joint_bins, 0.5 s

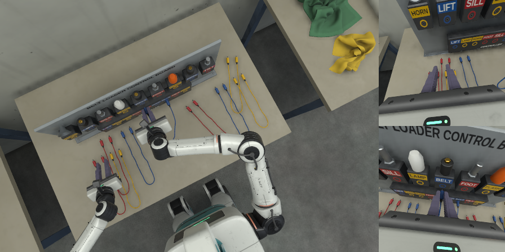R joints 119 10 -110 85 -105 67 81, 639 -12 228, 71 0 -70, -1 -100 0, 12. L joints 126 64 -125 128 -123 60 74, 534 270 154, 71 0 -71, -1 -100 0, 26. Torso joints 305. Base. Camera 389 -86 1284, 10 -6 -99, -46 -89 0

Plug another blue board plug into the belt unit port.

123 124 128 111 130 124 116 0 128 128 128 128 128 128 128 53 128 128 128 128
